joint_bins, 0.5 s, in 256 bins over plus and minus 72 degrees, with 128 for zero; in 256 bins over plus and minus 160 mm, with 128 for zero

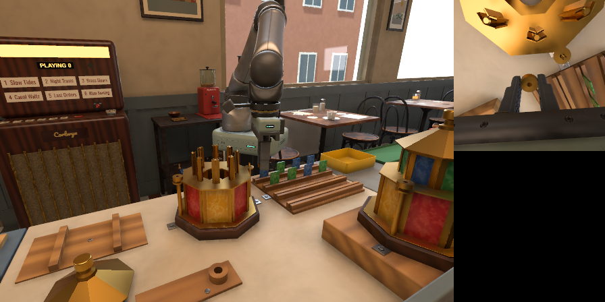R joints -53 40 -31 89 23 58 -105, 525 304 143, 0 0 -100, -86 -51 0, 22. Torso joints 535. Base. Camera 1059 485 362, -84 -45 -32, -47 89 -2

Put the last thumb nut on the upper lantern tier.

141 112 145 141 111 125 50 1 128 128 128 128
